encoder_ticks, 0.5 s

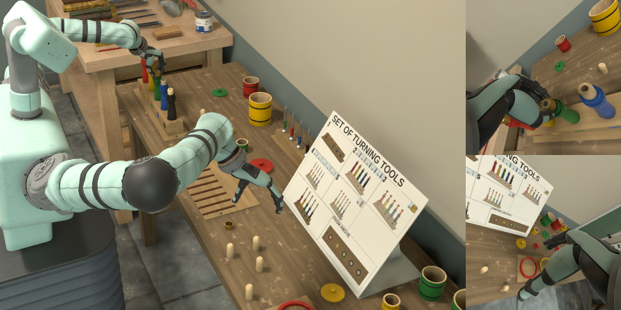R joints 133 88 -120 126 -134 92 -106, 461 -326 264, 0 1 -100, 78 -63 0, 81, tips 13 -10 103, 18 89 104, 3 90 105. L joints 33 97 -34 94 85 -58 63, 501 546 161, 2 1 -100, -90 -44 -2, 12, tips 12 -27 103, 21 -54 104, 5 -49 102. Torso joints 236. Base. Camera -12 -1264 1146, 33 74 -58, 91 -40 0
3557,3051,680,3479,525,3091,841,81,13,-10,103,18,89,104,3,90,105,2418,3149,1657,3114,3017,1390,2763,12,12,-27,103,21,-54,104,5,-49,102,236,0,0,2048

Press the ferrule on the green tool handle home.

3561,3054,680,3482,524,3095,838,81,13,-10,103,18,89,104,3,90,105,2439,3152,1657,3106,3075,1344,2737,0,14,-39,99,19,-48,103,4,-46,102,235,0,0,2048
